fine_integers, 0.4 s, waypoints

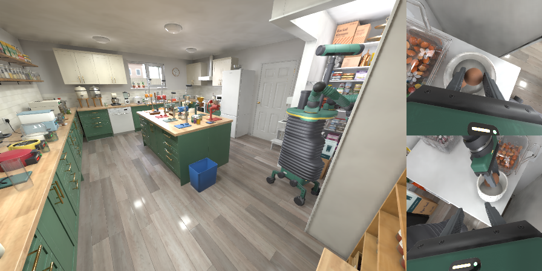R 453 -128 1111, 30 44 -85, 82 -57 -1, 54. L 618 -72 980, 15 -34 -93, -90 -43 0, 44. Base. Camera 934 -1958 1530, -84 40 -36, 42 91 0
45340,-12772,111138,-24748,-12912,-7074,5440,61781,-7183,97991,24499,-15506,4667,4446,0,0,0

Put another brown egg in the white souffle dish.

45314,-12717,111144,-24740,-12919,-7077,5440,62305,-8490,91372,24500,-15482,4787,4276,-6,-3,-2
